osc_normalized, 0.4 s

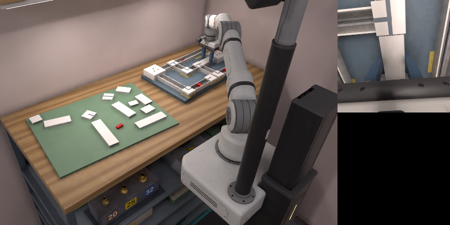R 637 -460 928, 0 1 -100, 100 7 0, 42. Base. Camera -367 762 1744, 58 -54 -61, -66 -75 4

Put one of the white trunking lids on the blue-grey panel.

[0.002, -0.003, 0.004, 0.000, -0.004, -0.001, 0.02, 0.000, 0.000, 0.000]
